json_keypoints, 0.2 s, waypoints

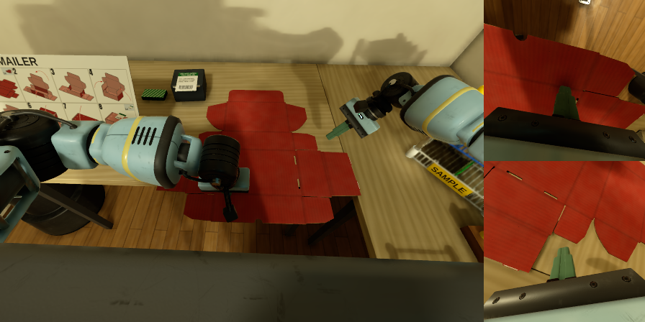R 621 -272 837, -2 56 -83, 77 54 35, 0. L 410 51 831, 18 1 -98, -1 100 0, 0. Base. Head 2 56. Camera 170 2 1334, 56 2 -83, 4 -100 0
{"right": {"points": [623.6, -339.1, 936.1, 613.7, -277.7, 833.1, 629.0, -266.9, 840.0]}, "left": {"points": [389.0, 50.3, 949.2, 410.0, 61.0, 831.1, 410.2, 41.0, 831.0]}, "base": [0.0, 0.0, 0.000], "head": [0.039, 0.971]}

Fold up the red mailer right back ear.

{"right": {"points": [628.0, -354.2, 899.6, 618.3, -266.1, 818.1, 637.4, -261.6, 823.1]}, "left": {"points": [381.2, 44.4, 922.5, 401.7, 55.0, 804.4, 401.9, 35.0, 804.3]}, "base": [-0.3, -0.6, 0.000], "head": [0.032, 0.963]}
